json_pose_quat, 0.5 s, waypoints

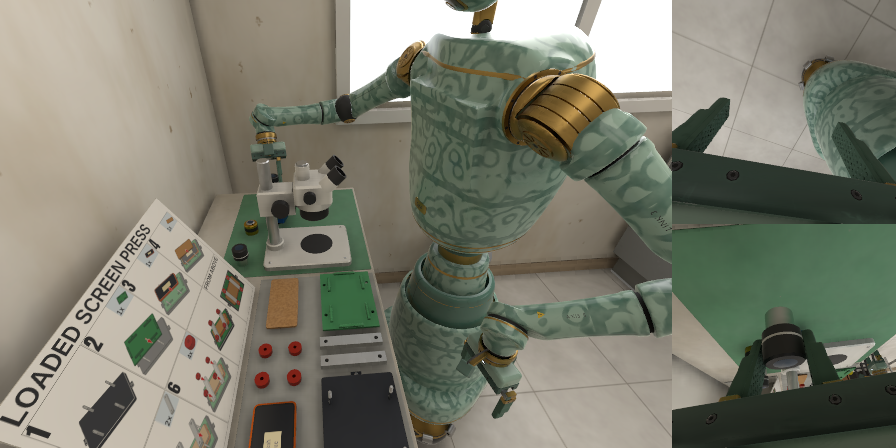R 502 -352 847, 1 56 -83, -100 1 -1, 38. L 137 337 624, 0 0 -100, 0 -100 0, 110. Base. Camera 536 637 1340, -20 -80 -57, -97 25 -2
{"right": {"position": [0.502, -0.352, 0.847], "rotation": [0.209, -0.674, 0.679, 0.203], "gripper": 0.038}, "left": {"position": [0.137, 0.337, 0.624], "rotation": [0.000, -1.000, 0.000, 0.000], "gripper": 0.110}, "base": [0.000, 0.000, 0.000]}

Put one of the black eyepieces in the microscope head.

{"right": {"position": [0.451, -0.268, 0.984], "rotation": [0.085, -0.844, 0.512, 0.135], "gripper": 0.000}}
